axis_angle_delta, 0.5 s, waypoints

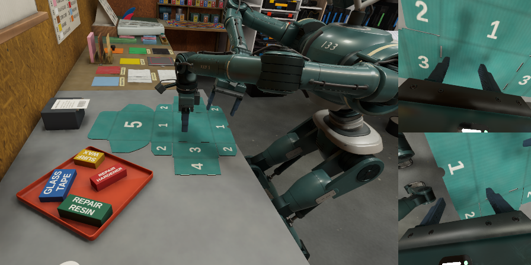R 389 -58 45, 22 2 -98, 98 -1 22, 90. L 533 48 43, -1 0 -100, -1 -100 0, 64. Base. Camera 575 746 460, -11 -83 -54, -99 8 9

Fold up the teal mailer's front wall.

right position: 0.6 0.3 -2.8; rotation: 0.41 0.22 0.89 1.1
left position: 0.4 -0.4 -2.2; rotation: -0.08 0.25 0.96 1.4
base: 0.0 0.0 0.0
